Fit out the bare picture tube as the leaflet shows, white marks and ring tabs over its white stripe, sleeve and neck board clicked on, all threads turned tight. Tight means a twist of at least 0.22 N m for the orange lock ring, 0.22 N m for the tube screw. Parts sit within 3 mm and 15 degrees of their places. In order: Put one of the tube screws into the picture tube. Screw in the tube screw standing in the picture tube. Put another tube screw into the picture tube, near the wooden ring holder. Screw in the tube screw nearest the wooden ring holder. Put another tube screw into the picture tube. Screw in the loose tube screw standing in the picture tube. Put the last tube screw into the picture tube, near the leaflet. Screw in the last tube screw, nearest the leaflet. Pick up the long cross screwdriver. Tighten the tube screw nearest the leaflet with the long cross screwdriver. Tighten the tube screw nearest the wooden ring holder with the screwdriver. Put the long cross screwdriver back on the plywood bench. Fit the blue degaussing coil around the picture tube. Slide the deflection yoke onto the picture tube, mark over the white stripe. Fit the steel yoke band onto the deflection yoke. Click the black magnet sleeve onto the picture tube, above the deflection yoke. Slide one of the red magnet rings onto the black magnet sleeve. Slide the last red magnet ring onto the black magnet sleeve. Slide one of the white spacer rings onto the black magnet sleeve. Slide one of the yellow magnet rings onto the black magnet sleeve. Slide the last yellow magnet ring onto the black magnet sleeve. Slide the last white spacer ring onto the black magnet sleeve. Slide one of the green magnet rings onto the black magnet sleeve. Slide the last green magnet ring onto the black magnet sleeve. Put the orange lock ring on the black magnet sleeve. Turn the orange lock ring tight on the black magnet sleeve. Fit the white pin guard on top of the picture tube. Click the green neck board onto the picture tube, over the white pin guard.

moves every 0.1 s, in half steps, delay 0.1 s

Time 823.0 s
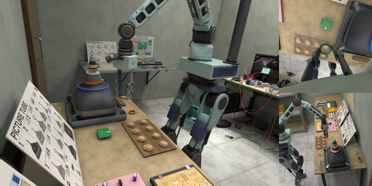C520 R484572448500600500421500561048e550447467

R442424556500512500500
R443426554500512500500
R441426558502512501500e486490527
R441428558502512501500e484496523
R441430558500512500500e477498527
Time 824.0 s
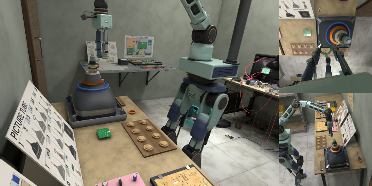C520 R451532481500600500436500577048e538443485

R435470566500510500500
R440496559499510502500
R458520539499508502500
R480530517500506500500
R494520504
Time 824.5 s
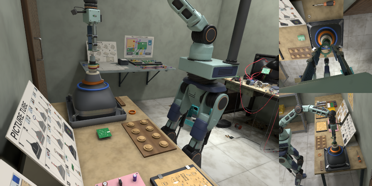C520 R437529495501600499444501583047e524452495

R500508500501500503500
hold
hold
R500516500500486500500
R500534500500476500500
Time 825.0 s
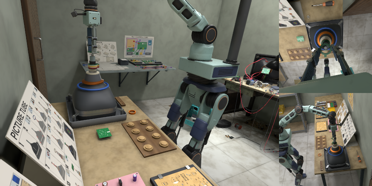C520 R436531495500600500443500582047e524452495

R500546500500482500500e493512492
R499548502e492516489
R500540500
R501524498
R501510498
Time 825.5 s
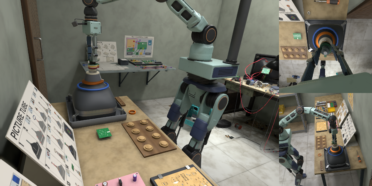C520 R436542496500600500434500575047e523455493

hold
hold
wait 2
R500506500
R500514500
R500516500
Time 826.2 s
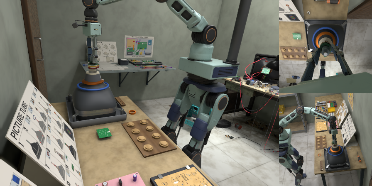C520 R436544496500600500434500575047e523456493

R500512500500500500513
R499506502
hold
R500500500
hold
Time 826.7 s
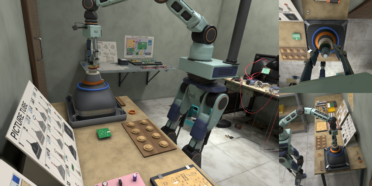C520 R436546496500600500434500575060e522457493

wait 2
R500476500
R502450501
R510426507500502500500
R522422514
R550460525501502498500
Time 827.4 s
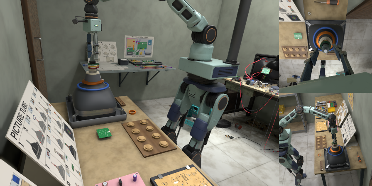C520 R437536496500600500435500576060e524453494

R576514532501504498495
R584550529500504500500e554450487
R579568520500504500500
R573578510501504498500
R569582506501504498500
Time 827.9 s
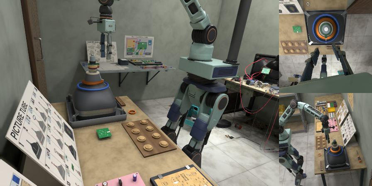C520 R456540503499600500437500578055e537439493

R567584501501504498500
R564586497501504498500
R563590492500504500500
R559588490500504500500
R556590486500504500500e486522479
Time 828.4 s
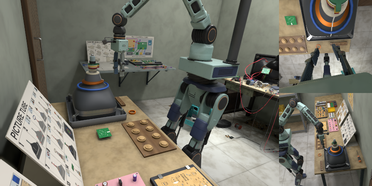C520 R474564503500600500440500580055e540438491

R554592483500504500500
R553592480501504498500
R548592480500504500500
R540590478500504500500
R532584481500504500500
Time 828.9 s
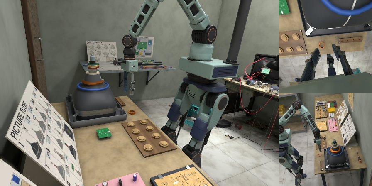C520 R489590498500600500444500583055e534446486

R521566486
R510544494
R504520497
R501506498
hold
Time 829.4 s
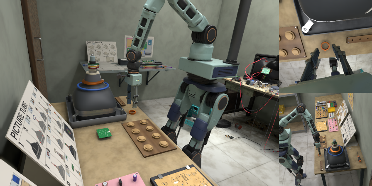C520 R494606495500600501445499584055e526455486

hold
hold
hold
R502514501
R505530503
R505538503
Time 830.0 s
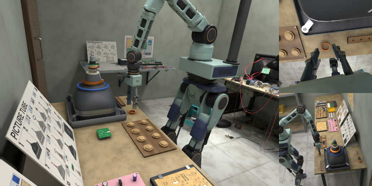C520 R494608495500600500445500584055e526455487

R504538500
R504534500
R500524500
R500512500
hold
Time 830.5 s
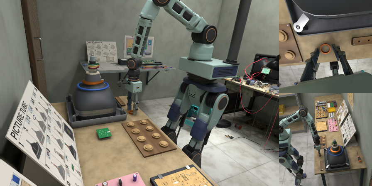C520 R495617496500600501445500584055e520462489

hold
R500500500500500500476
hold
hold
hold
hold
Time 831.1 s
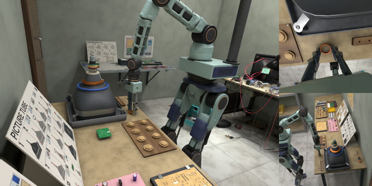C520 R495617495500600500445500583043e520463489

hold
hold
hold
R499476502500496500500e513482496
R499450502500490500500e527460491
